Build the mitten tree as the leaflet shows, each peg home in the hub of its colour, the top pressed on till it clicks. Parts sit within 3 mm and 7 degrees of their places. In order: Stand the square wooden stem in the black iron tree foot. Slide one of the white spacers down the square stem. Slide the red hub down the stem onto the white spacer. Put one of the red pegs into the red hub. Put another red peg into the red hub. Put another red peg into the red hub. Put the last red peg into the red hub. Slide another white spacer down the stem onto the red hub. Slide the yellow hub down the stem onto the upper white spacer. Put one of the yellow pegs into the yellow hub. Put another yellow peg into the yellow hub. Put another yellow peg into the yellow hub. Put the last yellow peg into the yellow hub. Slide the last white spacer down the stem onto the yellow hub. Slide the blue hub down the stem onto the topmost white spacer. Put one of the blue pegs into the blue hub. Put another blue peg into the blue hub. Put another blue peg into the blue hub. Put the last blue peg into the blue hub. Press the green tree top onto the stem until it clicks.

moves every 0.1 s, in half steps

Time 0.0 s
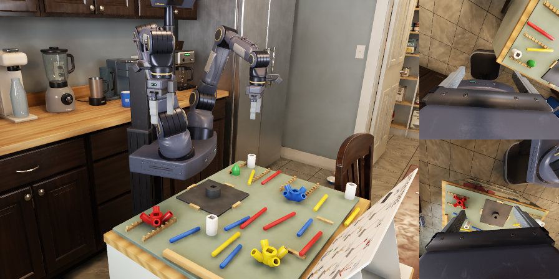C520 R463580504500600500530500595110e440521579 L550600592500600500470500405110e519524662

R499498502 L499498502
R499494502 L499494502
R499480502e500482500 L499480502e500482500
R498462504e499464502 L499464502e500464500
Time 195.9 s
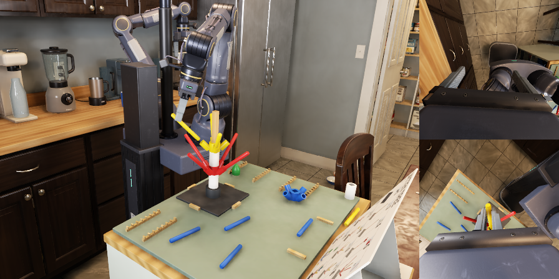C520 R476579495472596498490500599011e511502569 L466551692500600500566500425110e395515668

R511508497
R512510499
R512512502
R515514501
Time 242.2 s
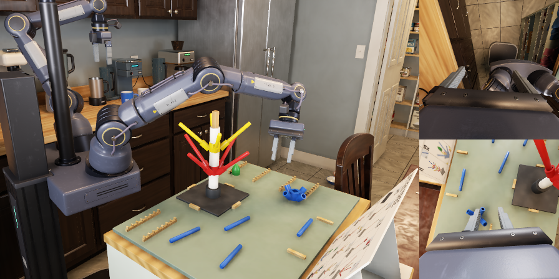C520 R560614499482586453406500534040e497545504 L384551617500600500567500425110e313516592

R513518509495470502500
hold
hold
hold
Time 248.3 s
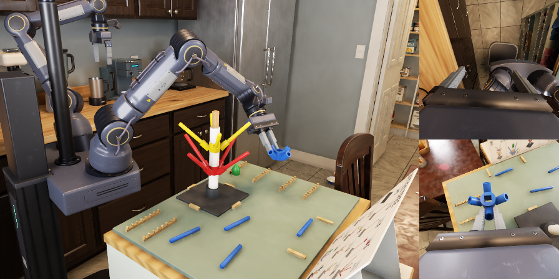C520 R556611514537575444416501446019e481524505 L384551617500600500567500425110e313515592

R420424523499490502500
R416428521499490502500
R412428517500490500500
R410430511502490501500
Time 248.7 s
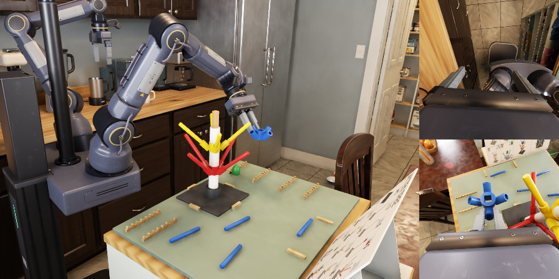C520 R537593520541574448421501439019e467514499 L384551617500600500567500425110e313515592

R410434507501488503500
R408436503499488502500
R406438498498488499500
R407438492500486500500
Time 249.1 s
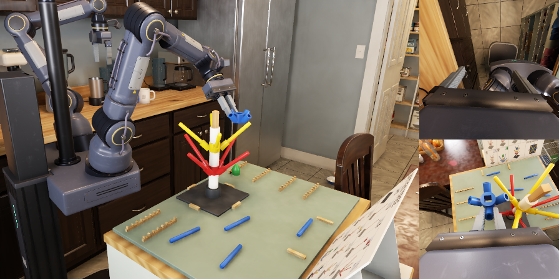C520 R521581521545575451426501433019e452508488 L384551617500600500567500425110e313515592

R405440486499486502500
R407442483499488502500
R415448482500488500500
R431458481500490500500
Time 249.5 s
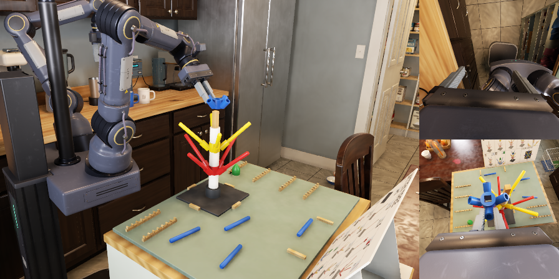C520 R500568518551575457434501425019e438507474 L384551617500600500567500425110e313515592

R453470486498492499500
R473482490
R488490496
hold
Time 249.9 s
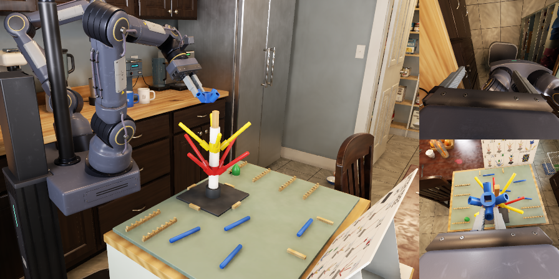C520 R493563516553574458437501422019e434509469 L384551617500600500567500425110e313515592

hold
hold
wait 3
R503500499
hold
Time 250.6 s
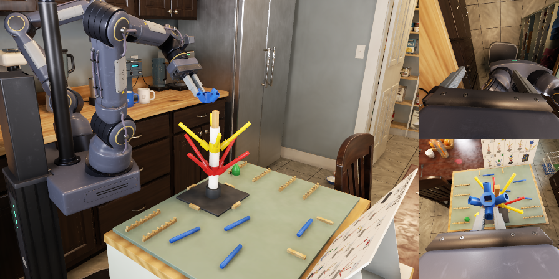C520 R493563516552574458437501422019e434509469 L384551617500600500567500425110e313515592

hold
R498500499
hold
R499500497
R502500492
R507500483
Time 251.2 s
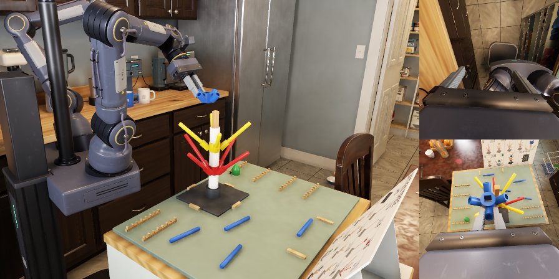C520 R493564516552574458437501422019e433509469 L384551617500600500567500425110e313515592

R513502471502500501500
R519504460
R522506450500502500500
R522506450
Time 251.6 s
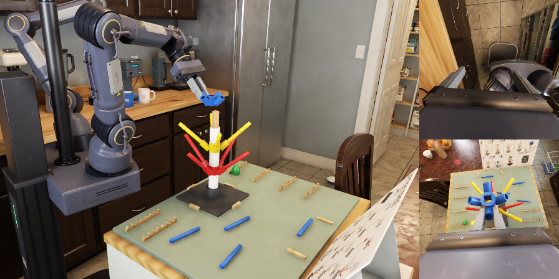C520 R497564508552575458437501423019e429510465 L384551617500600500567500425110e313515592

R518506462
R511504474500500500500
R506506485
R502508492
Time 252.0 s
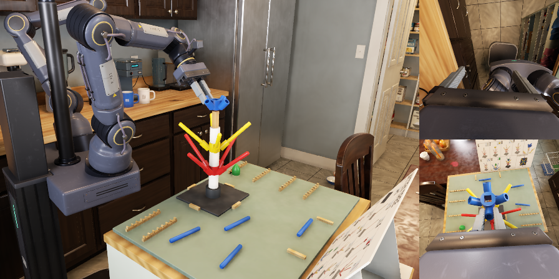C520 R500566502551575458436500423019e425511463 L384551617500600500567500425110e313515592

R501510498
R500510500
R500510500
R498508499
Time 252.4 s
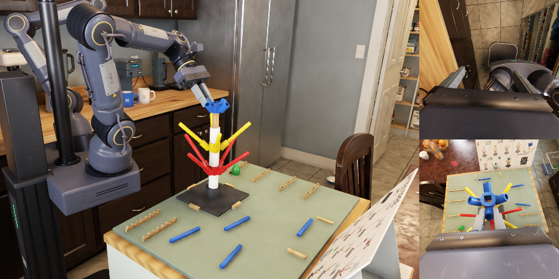C520 R500568502551575458436500423019e426510464 L384551617500600500567500425110e313515592

R498506499
R500504500
R500502500
hold
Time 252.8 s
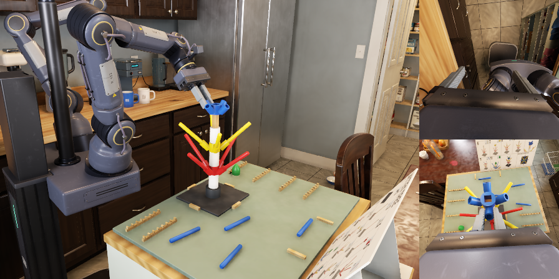C520 R500569502551575458436500423019e426510464 L384551617500600500567500425110e313515592

hold
R498502499
R498506499
R498516499
R497524501
